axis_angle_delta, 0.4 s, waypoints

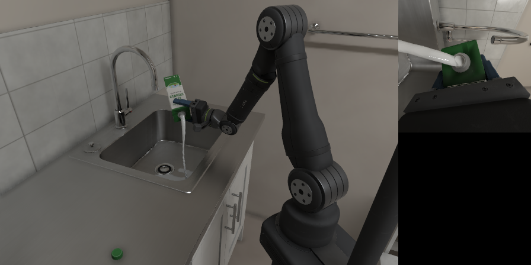R 564 214 296, 75 66 3, -22 20 95, 67. Camera -414 509 783, 80 -32 -50, -36 -93 0

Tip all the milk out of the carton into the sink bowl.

position: 0.3 -0.2 0.0; rotation: -0.38 -0.93 0.00 3.2; gripper: 5.7
